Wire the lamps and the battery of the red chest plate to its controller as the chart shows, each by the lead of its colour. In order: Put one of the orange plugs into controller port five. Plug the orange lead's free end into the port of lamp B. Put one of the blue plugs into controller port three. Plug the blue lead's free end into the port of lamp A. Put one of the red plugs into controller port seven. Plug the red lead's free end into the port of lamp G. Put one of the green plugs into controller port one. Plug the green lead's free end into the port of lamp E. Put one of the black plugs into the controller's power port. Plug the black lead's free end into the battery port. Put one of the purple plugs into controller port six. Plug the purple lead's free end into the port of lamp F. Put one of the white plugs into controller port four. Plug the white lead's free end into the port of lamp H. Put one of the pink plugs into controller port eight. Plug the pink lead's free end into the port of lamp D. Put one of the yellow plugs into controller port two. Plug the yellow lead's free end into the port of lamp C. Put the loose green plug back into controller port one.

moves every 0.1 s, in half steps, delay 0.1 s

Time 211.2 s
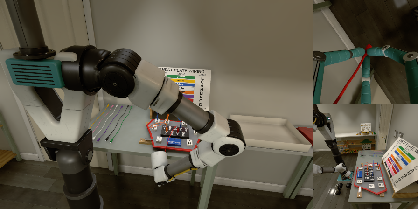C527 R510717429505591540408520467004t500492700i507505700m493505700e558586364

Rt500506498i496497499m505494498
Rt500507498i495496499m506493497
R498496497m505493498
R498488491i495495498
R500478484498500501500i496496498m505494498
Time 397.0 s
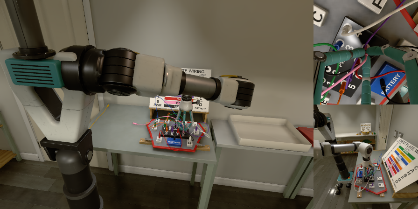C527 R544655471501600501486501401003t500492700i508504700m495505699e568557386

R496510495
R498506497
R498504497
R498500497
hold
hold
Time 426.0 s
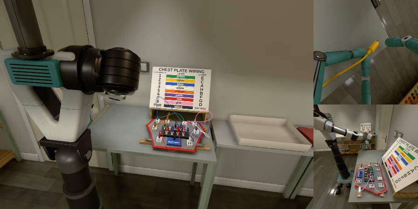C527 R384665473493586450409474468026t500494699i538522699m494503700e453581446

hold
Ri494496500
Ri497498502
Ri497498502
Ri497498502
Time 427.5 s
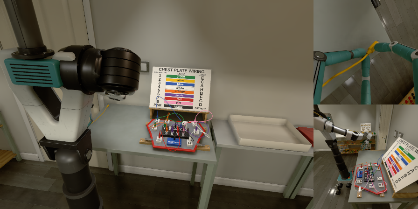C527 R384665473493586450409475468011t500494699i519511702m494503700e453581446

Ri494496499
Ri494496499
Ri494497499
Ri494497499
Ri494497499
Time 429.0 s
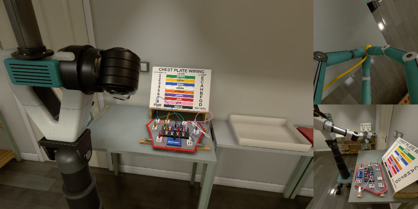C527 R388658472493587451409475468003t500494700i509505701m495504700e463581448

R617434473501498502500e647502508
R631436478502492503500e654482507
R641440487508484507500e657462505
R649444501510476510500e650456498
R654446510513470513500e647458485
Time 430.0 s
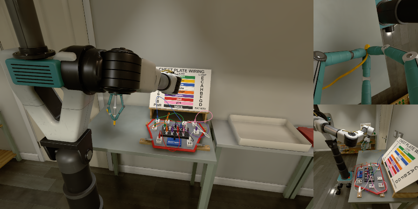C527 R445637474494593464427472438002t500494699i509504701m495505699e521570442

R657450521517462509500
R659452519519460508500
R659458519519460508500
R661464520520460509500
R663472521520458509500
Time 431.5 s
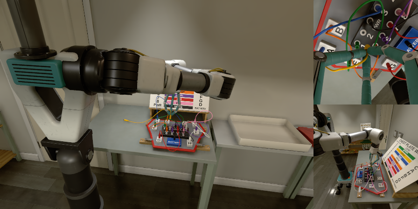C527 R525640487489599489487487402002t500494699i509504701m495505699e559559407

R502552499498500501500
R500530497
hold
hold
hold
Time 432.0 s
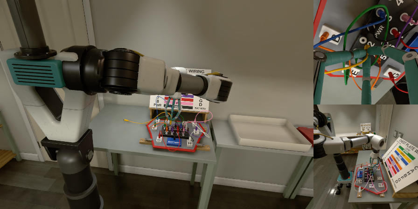C527 R525647487489599488487486402002t500494699i509504701m495505699e558561408

hold
hold
hold
hold
hold
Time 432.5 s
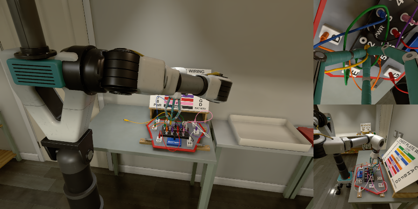C527 R525647487489599488487486402002t500494699i509504701m495505699e558561408

hold
R496500498506500498500
R496502498511500494500
R495508497518500491500
R493510495521500488500
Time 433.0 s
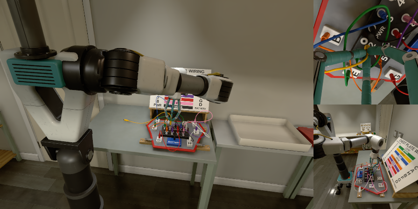C527 R525648487491599492487491401002t500494699i509504701m495505699e559562406

R492512496520500489500
R489514496514500492500
R490514497
R492514496
R493514498500500497500
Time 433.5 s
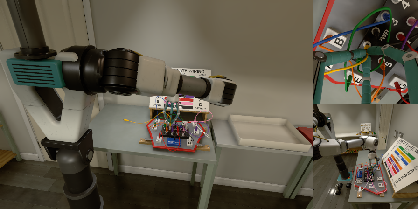C527 R524651487496600501487501401002t500494699i509504701m495505699e561563402

R495512497499500496500
R496510498498500494500
hold
R499506498
hold
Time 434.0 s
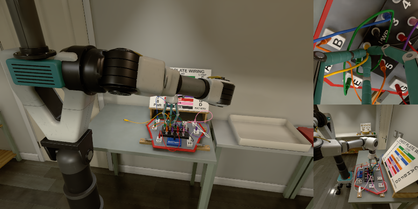C527 R524652487499600500487500401002t500494699i509504701m495505699e560564403

hold
hold
hold
R496506498
R496508498
R496510498
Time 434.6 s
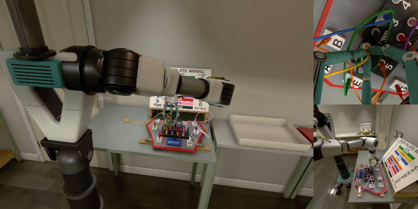C527 R524652487499600500487500401002t500495699i509504701m496505699e560564403

R498512497
R498514497
R496516495
R496518495t500498501
R496518495
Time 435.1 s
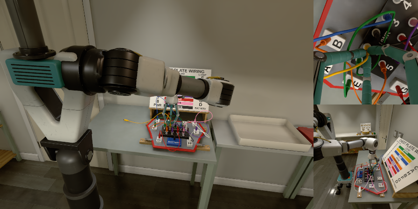C527 R524653487499600501487501401003t500494699i509504701m496505699e560564403

R498520494
R498520494t500502501i494500500
Rt500504500i498502501m504498499
Rt500505499
R496510495
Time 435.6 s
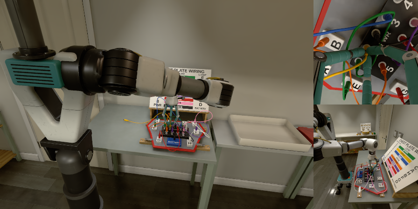C527 R524655487499600501487501401004t500492701i509503700m496506699e559565403

R498506497
R496502498
R496500498
hold
hold
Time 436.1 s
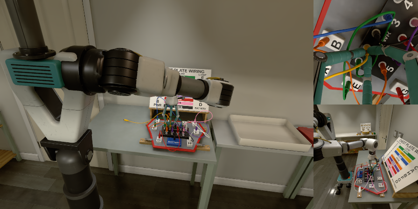C527 R524655487499600500487500401004t500493700i509504700m496507699e559565403

Rt500498499i498500499m496498500
R498500497t500491499i503503499m490500500
R496490498t500484499i509507499m484504500
R496474498t500481500i516511499m479508500
R497438500t500483500i517511499m477512499
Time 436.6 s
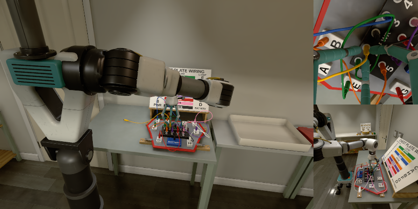C527 R524654487499600500487500401030t500478699i518510699m481509699e560564403

R494406499t500487500i510506500m481510499
R484380505499504498500t500491500i503502501m487508499
R469372509499508498500t500498500m495504500
R442384521500528500500t500504500i499499500m501502500
R429416526498552501500t500505500m507498501
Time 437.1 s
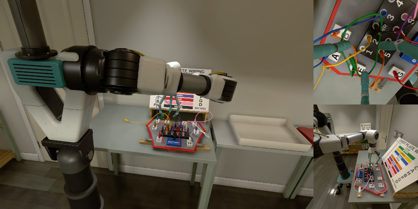C527 R521634489500600501482500402058t500467699i527516700m464520698e560558406

R417456533498580501500
R412480537498602501500t500500501m501500501
R409494537498616501500t500499500m504498500
R409498537498622501500t500501500i498499500m502499500
R412500537498626501500t500500499i501500500m504498500
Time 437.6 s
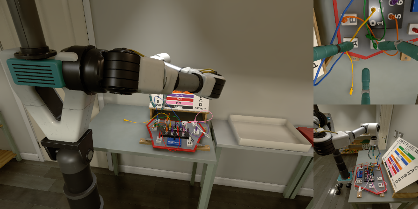C527 R504628496499600500426499433051t500469699i526516699m471517699e552562417

R412500537498626501500i501500500e447526555
R411500535498626501500t500499500e444524555
R409502537498626501500
R407510538498624501500
R403524539498620501500
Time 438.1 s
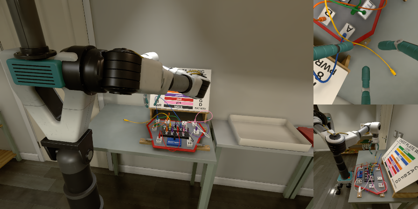C527 R487629504498600500401498513050t500468699i527515699m473516699e540568429

R396550542498614501500
R388574546498608501500
R381592549501604502500
R378604549501602502500
R378606549501600502500
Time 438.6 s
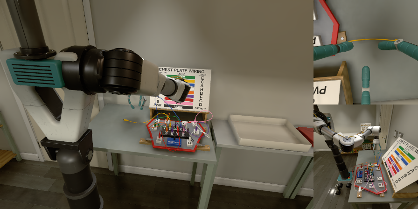C527 R465643513497600500436498577050t500468699i527515699m473516699e520579438

R381606546500596503500
R397590541501582502500
R420570531500566500500
R451544519502542499500
hold
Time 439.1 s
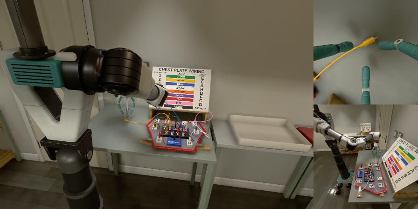C527 R447661521497600500484499599050t500468699i527515699m473516699e498587443

R491506502
hold
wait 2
R497496500
R497496500501498502500
hold
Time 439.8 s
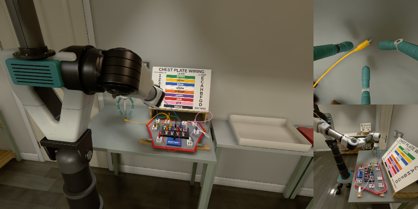C527 R446662522497600501487498599050t500468699i527515699m473516699e497588443

hold
hold
Rt500501500i503502500m501499500
hold
hold
Ri503502500
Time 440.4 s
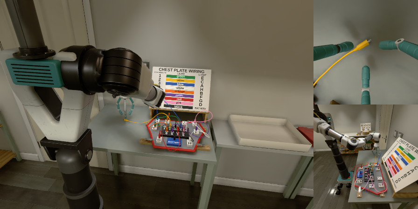C527 R446662522496600502487498599051t500469699i530517699m474515699e497588442

Rt500501500m501499500
Ri503502500
Ri503502500
Rm501500500
Rt500501500i503501500
Ri503501500
Ri502501500
Rm501499500
Rt500501500
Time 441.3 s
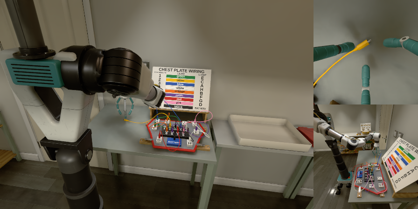C527 R445662522496600502487498599052t500472699i536521699m477513699e497588443

hold
R500500497t500503501m503498501
R508512491499498498500e507498499
R516526485t500503501m503498501
R523538481499496498500t500503501m503498501
R524540478499496498500t500503501m503498501
R519534482t500504501m504498501
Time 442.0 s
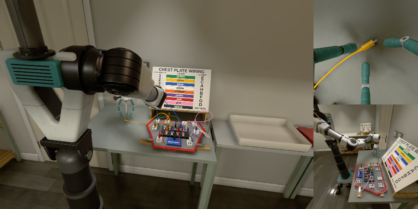C527 R449667520497600501485499599045t500477701i536521699m481511701e500589441

R511526488t500505500m505497500
R505516493t500506499m506497499
R500510497t500506499m506497499
Rt500506499m506497499
R499502498t500505500i500501501m505497499
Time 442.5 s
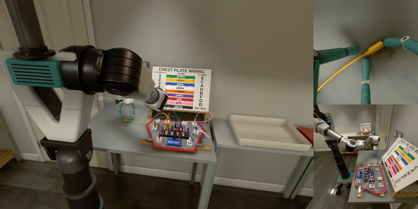C527 R451671519497600501484499599034t500485700i537521699m489506700e500590440

Rt500505500m505497499
Rt500505499i499500501
R498496497503500508500t500505499i498499500
R498492497507500518500i497498500
R498490497511500530500i497498499
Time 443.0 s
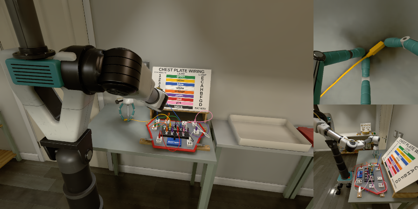C527 R450671518494600502484497599025t500493699i536521700m494504699e502591438

R499486498514500537500
R499482498518500545500i501500499
R499480498519500546500i502501500
R502478499520500548500
R502478499518500545500
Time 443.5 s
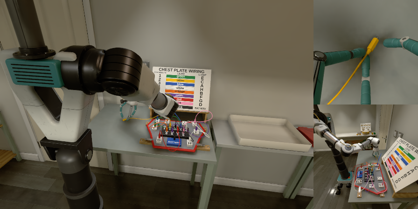C527 R448668519467593512487482598024t500493699i536521699m494504699e515596428

R502484499512500531500
R499490498507500518500
R499494498
hold
hold
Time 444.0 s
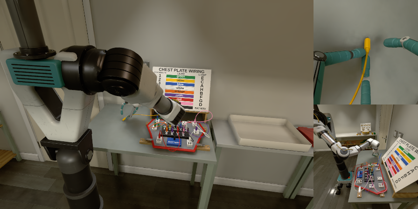C527 R448665519454587517490476596024t500493699i536521699m494504699e519599423

hold
Ri494497500
Ri497498502
Ri497498502
Ri497498501
Ri496498501
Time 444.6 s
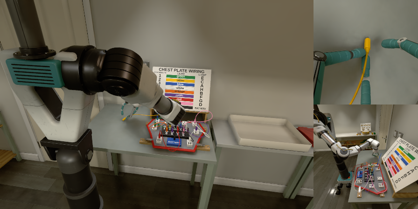C527 R448665519454587517490476596022t500493699i533519701m494504699e519599423

Ri495497501
Ri495497501
Ri494497500
Ri494496499
Ri494496499
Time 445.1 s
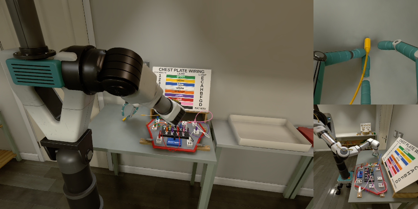C527 R448665519454587517490476596016t500493699i525514702m494504699e519599423

Ri494497500
Ri495497500
Ri495497500
Ri494497499
Ri494497499
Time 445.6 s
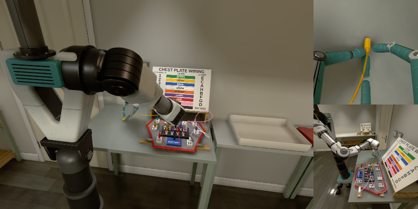C527 R448665519454587517490476596009t500493699i516509701m494504699e519599423

Ri494497499
Ri495497499
Ri495497499
Ri495497499
Rt500501500i495497499
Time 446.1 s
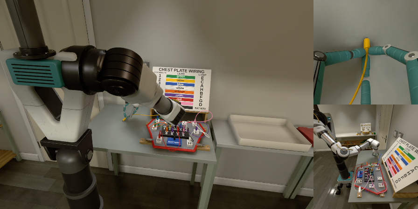C527 R448665519454587517490476596004t500493700i509505700m494503699e519599423

R496496498
R498488497t500502500i495496499
R499476496t500503499i495496498
R511454488500500497500t500504499i494495498e527482499
R525434477498500494500
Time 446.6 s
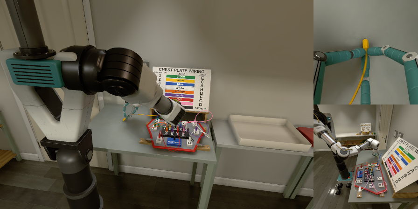C527 R448663519454587517490476596003t500493700i508505701m494503700e520598423

R548412457497500490500
R568398441494500487500
R582390427493500485500
R589388422493500482500
R592388419492500481500
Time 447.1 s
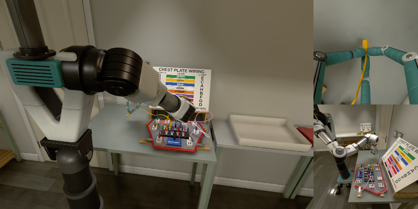C527 R460646510461591516489478597002t500494700i507505701m493503700e535590418

R594390420491500479500
R604404422491500479500
R614424422490498477500
R627446425488498476500
R635462426488498476500
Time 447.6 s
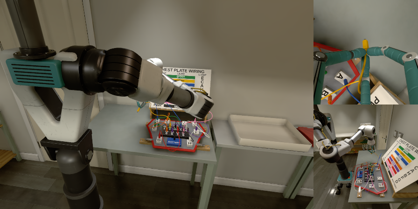C527 R481628494474596511486485598002t500494700i507505701m493503700e550579409

R639472430488500476500
R643480435490500475500
R641486449491500476500
R641492465495500478500
R639496479498500481500
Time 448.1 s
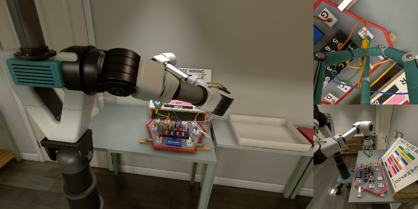C527 R511624481489599505484493599002t500494700i507505701m493503700e561569397

R639500489499500483500e533456451
R632502499500500484500
R622504515500500484500
R600508543503500488500
R579514570505500491500
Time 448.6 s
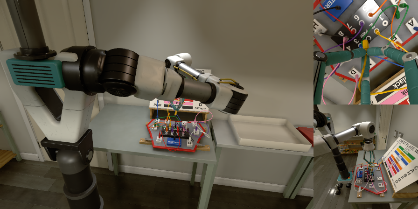C527 R538625481500600505484495599002t500494700i507505701m493503700e565563391

R558522592507500492500
R543530599508502494500
R530550586509500493500
R518570565512500493500
R510582538514500492500
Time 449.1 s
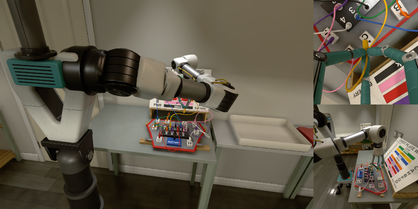C527 R550631499504600509484492598002t500494700i507505701m493503700e559568402

R504584517512500493500
R499568506
R497550500506500498500
R496528498
hold
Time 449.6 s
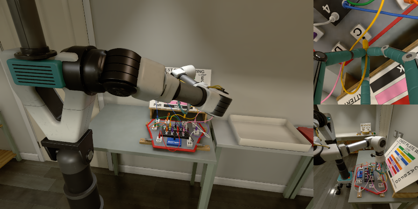C527 R551646503507599514483487598002t500494700i507505701m493503700e557573400

R496502498502500499500
R498498497502500499500
hold
hold
R496500495505500496500
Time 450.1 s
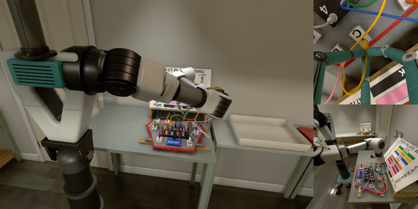C527 R551647503507599515483486598002t500494700i507505701m493503700e557574400

R494502492510500490500
R490506487516502482500
R488508484523502477500
R489512486521502478500
R493512491518500481500
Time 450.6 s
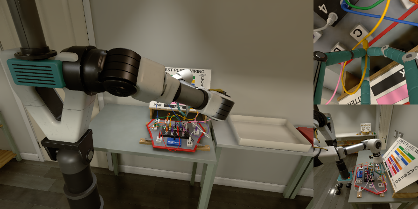C527 R550648502517596524483479596002t500494700i507505701m493503700e559575394

R496512498
R500512503
R504510505502500499500
R504510505497500502500
R504506505491500507500
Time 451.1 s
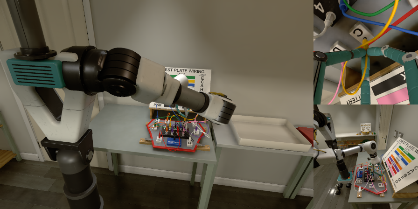C527 R551651502523593529481475595002t500494700i507505701m493503700e558577393

R501502504484500512500
R501500504478500517500
R501500504475500520500
R501500504475500520500e484488551
R500502503475500520500
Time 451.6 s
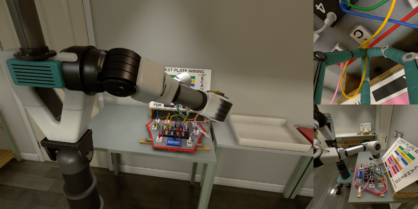C527 R551651503514597518483484597002t500494700i507505701m493504700e556576400

R501506502475500517500
R500508503477500516500
R501508502480500513500t500499500i499497499m503499500
R498508501486500511500i499497498m505499499
R499506498491500507500m506499499
